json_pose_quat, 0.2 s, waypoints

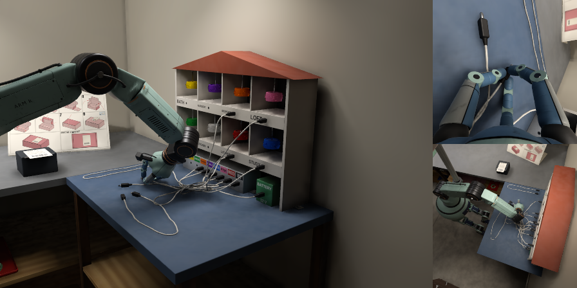R 537 172 14, -19 74 -64, 75 53 38, 9, tips 0 -6 145, 13 8 146, -9 14 145. Base. Camera -17 -975 454, 58 78 -24, 80 -59 1
{"arm": {"position": [0.537, 0.172, 0.014], "rotation": [0.255, -0.348, -0.838, -0.336], "gripper": 0.009, "thumb": [0.000, -0.006, 0.145], "index": [0.013, 0.008, 0.146], "middle": [-0.009, 0.014, 0.145]}, "base": [0.000, 0.000, 0.000]}

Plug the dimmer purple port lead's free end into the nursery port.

{"arm": {"position": [0.537, 0.172, 0.034], "rotation": [0.256, -0.344, -0.839, -0.335], "gripper": 0.000, "thumb": [0.000, 0.006, 0.138], "index": [0.013, 0.008, 0.147], "middle": [0.004, -0.006, 0.134]}}
